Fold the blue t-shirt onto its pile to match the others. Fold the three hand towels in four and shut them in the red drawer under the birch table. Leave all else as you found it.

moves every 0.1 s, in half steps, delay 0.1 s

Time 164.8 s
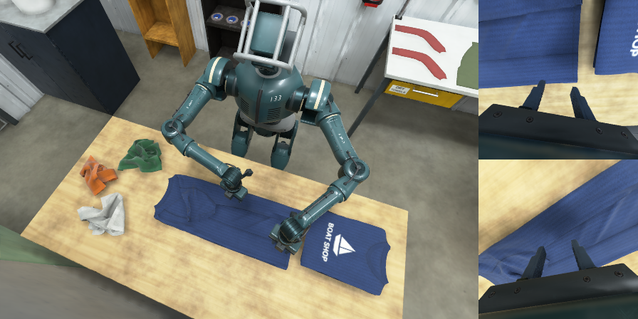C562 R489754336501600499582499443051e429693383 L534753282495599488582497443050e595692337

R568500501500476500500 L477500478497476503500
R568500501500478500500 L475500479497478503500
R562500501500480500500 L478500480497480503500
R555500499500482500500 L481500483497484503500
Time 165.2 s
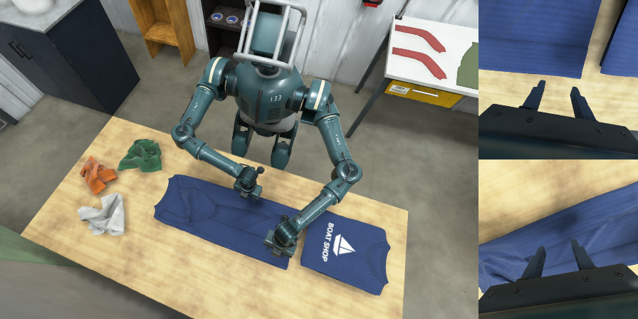C562 R503754336500600500590500457051e440694378 L529753278494599486590499457050e589693336

R544500499499486498500 L485500488499488503500
R530500500499490498500 L491500493499490503500
R515500499 L494500496
hold
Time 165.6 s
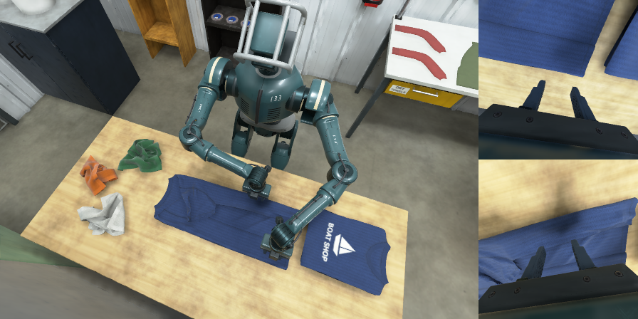C562 R512754336501600500594499466051e447694376 L527753275494599484594500466050e585693335

R500500500
hold
E502501
E515508
E536518
E550525
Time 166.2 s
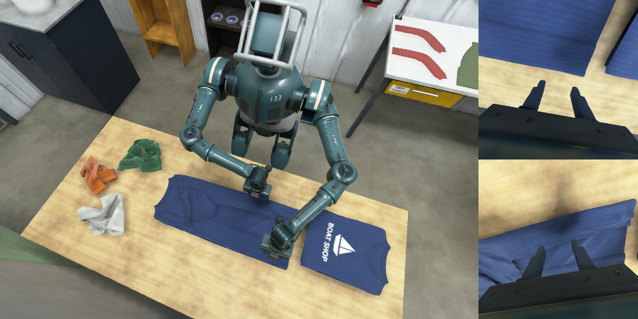C562 R512754336501600500594499466051e448694376 L526753275494598484594500466050e585693335

E545522
hold
hold
hold
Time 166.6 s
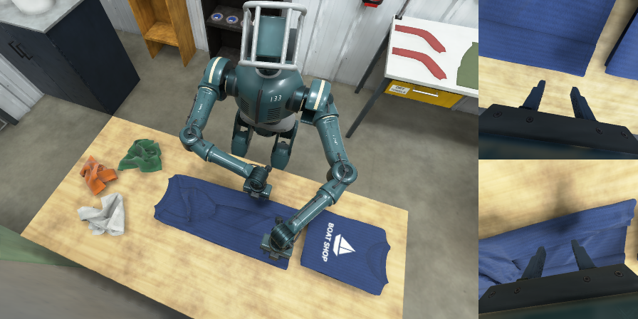C562 R512754336501600500594499466051e448694376 L526753275494598484594500465050e585693335

hold
hold
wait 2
B500502500
B500507500
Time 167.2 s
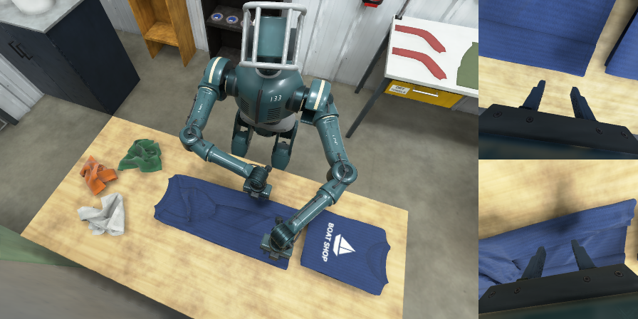C562 R512754336501600500594499466051e448694376 L526753275494598484594500465050e585693335

B500515500
B500522500
B500528500
L502500500 B500531500
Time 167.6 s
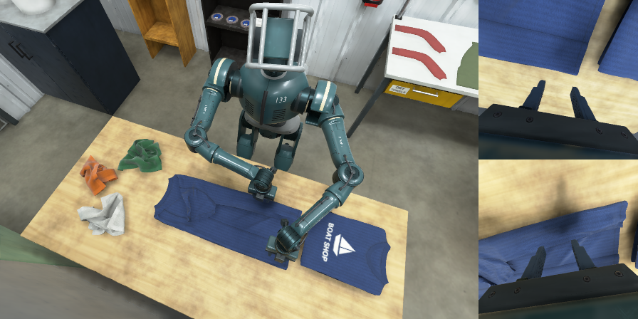C562 R518754334501600500594499466051e453694374 L533753273494598484594500465050e590693333

B500534500
B500534500
B500532500
B501528500
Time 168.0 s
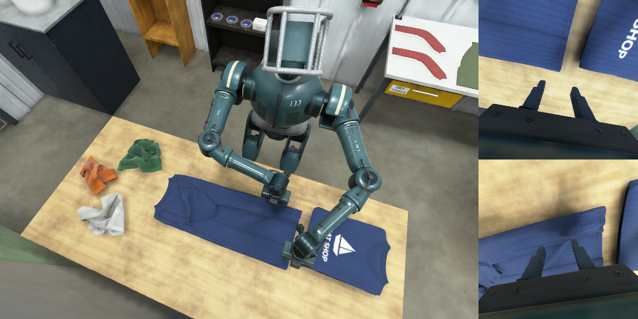C562 R532754329501600500594499466051e466694369 L547753268494598484594500466050e603693328

B501523500
B500517499
B500511499
hold
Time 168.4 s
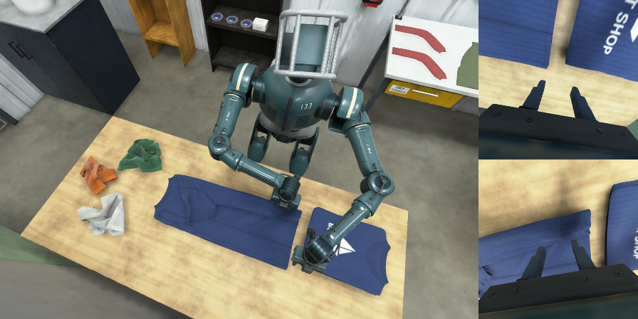C562 R540754326501600500594499466051e476694366 L555753265494598484594500465050e613693325

hold
hold
hold
hold
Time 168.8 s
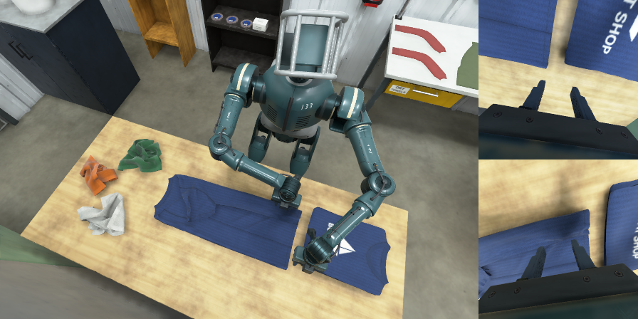C562 R540754326501600500594499466051e476694365 L555752265494598484594500465050e613693324

hold
hold
R506502499 L492504503
R514506498 L485508508
R523512495 L475516512
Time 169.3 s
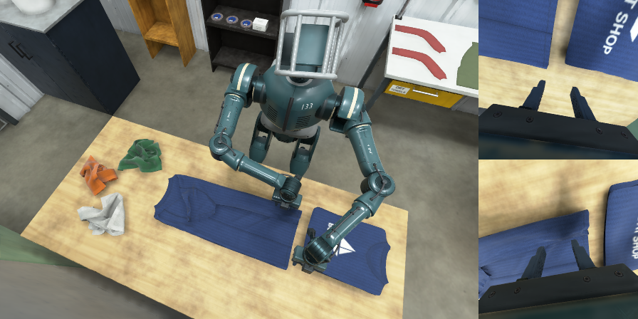C562 R541754326501600500594499466051e477694365 L554753265494598484594500465050e613693324

R531518494 L472522514
R535524493 L466528517
R537528493 L464532517
R533532493500500502500 L466536517
